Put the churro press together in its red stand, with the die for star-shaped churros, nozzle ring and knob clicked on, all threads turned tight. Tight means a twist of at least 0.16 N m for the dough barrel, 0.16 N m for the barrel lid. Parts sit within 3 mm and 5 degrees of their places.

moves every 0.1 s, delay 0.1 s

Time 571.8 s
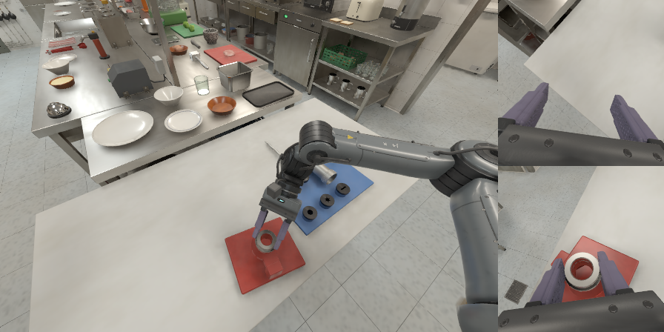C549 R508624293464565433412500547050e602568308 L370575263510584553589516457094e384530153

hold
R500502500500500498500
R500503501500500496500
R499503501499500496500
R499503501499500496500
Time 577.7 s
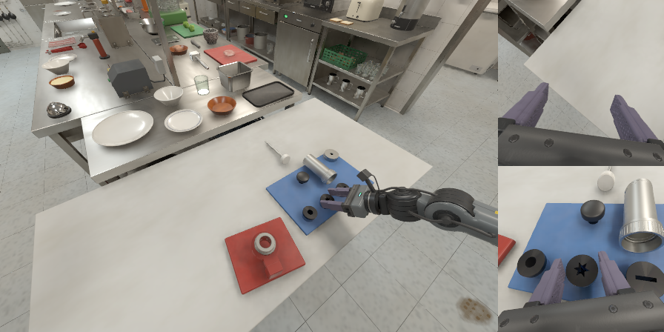C549 R564641337440564547562500579047e650571248 L370575263510584553589516457094e384530153

R500500500500500500490
R500498500500500500490
R500487500500499500490
R497474498e501503491
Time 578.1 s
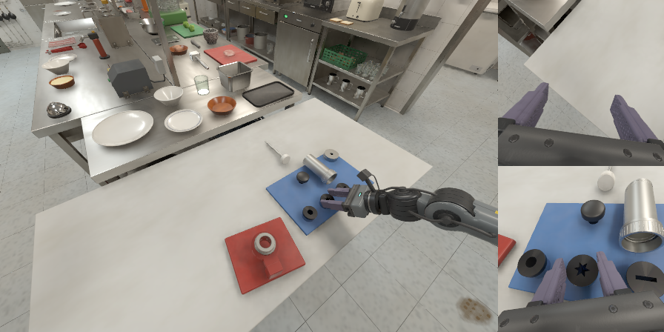C549 R564639337439564547561500579047e650570247 L370575263510584553589516457094e384530153

R483470489500495500500
R467471478500490500500
R456475470500485500500
R452480467500482500500
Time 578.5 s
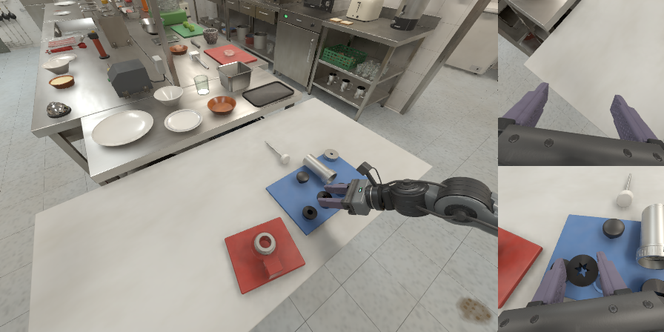C549 R551627328434564538550500587047e650571248 L370575263510584553589516457094e384530153

R451483466500481500500
R451484465500480501500
R452486464500479501500
R452487464500480500500
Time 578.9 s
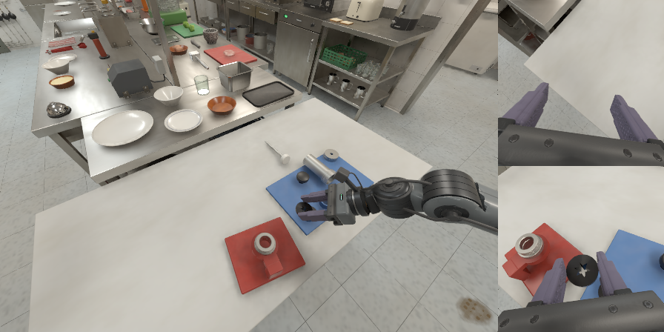C549 R530620312425564516522500598047e646570261 L370575263510584553589516457094e384530153

R454489467500482500500
R458492469500485500500
R466496475500489500500
R473500480500492501500
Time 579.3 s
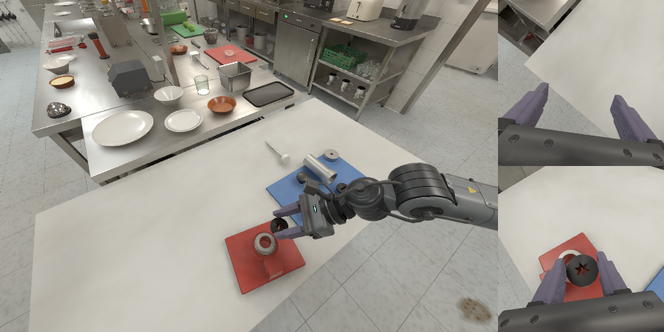C549 R513617300424565500500500600047e639570275 L370575263510584553589517457094e385530153

R482504487500495501500
R491506493500497500500e494499509
R497504498e497498504
R500501500e500498500
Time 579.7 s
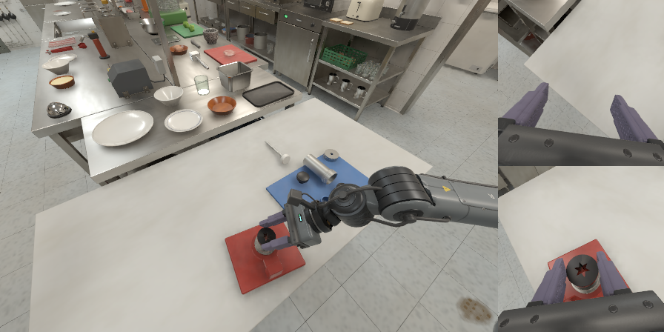C549 R506619295424564495493500600047e633570283 L370575263510584553589516457094e384530153

hold
hold
R500505500
R500510500
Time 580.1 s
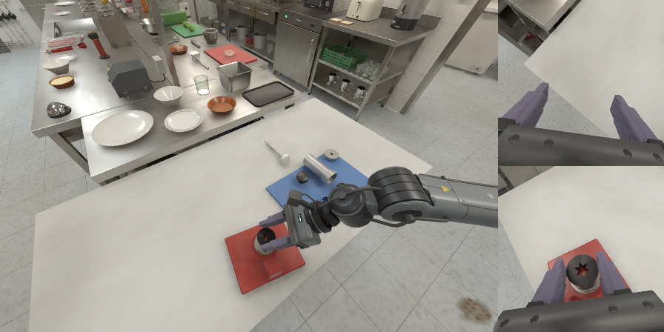C549 R506620295424565495493500600047e633570283 L370575263510584553589516457094e384530153

R500510500
R501509500
R501510500
R500510501
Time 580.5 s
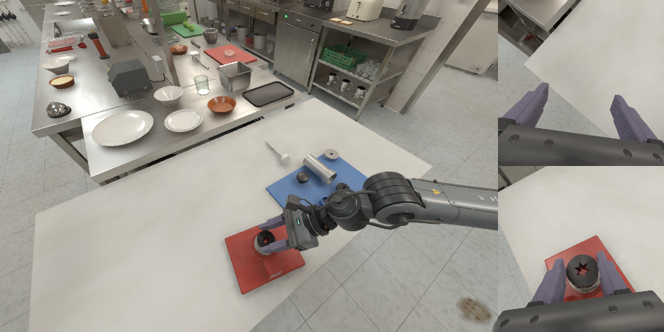C549 R507625295424564495493500600047e633571283 L370575263510584553589516457094e384530153

R500506500
hold
hold
R500501500500500500527
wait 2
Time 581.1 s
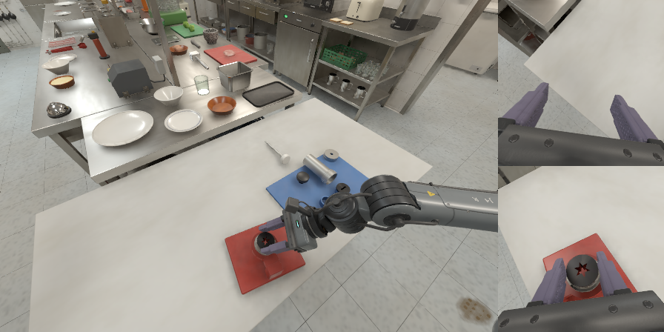C549 R506626295423564495493500600047e633572283 L370575263510584553589516457094e384530153

hold
R500500500
hold
R501497501
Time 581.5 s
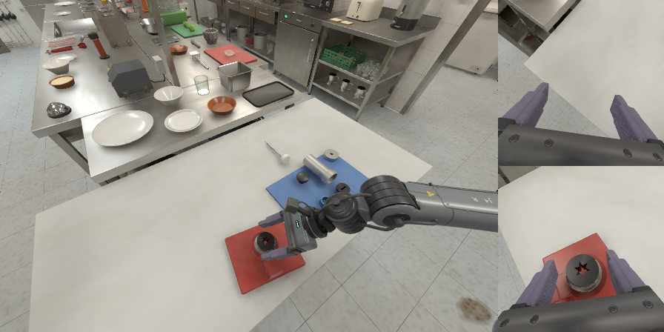C549 R506626295424564495493500600074e633572284 L370575263510584553589516457094e384530153

R502484503500502498500
R506471509500505496500
R518469525500509492500
R530474541499513487500
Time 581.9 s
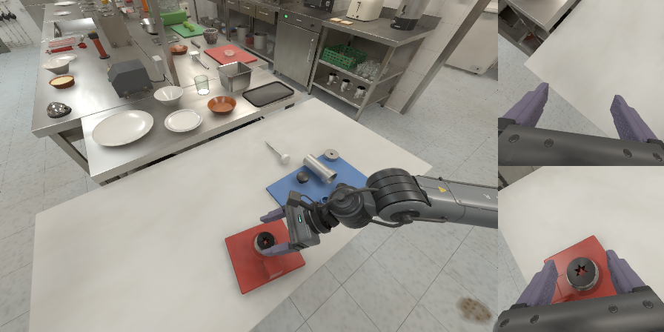C549 R509618298426568499499500600074e634569283 L370575263510584553589516457094e384530153

R537483550498517484500
R539492554497519482500
R541499554496520481500
R541503553494521481500e479487521
